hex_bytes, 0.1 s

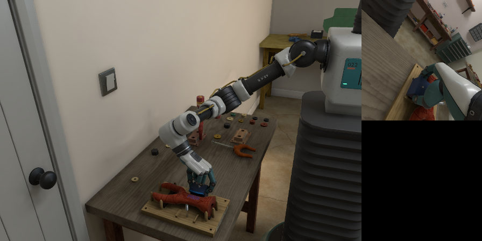R 42 689 859, -4 99 -13, 91 -2 -42, 47, tips 16 14 125, 24 76 126, 7 76 125, -10 43 56, -22 42 50. Base. Camera 755, -2 44 90, 100 4 0

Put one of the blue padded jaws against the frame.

8127F581B800800800A93800800800800800800800800800800800800800800800800800800
